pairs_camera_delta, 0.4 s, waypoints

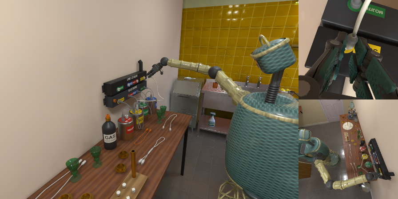R -1 -261 1704, -67 49 56, -47 31 -83, 16. Base. Camera 804, 1 -94 -35

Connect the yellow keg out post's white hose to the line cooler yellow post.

position x=-13 y=+10 z=+14 rotation rx=+0.1 ry=-0.6 rz=-0.2 grip=-16
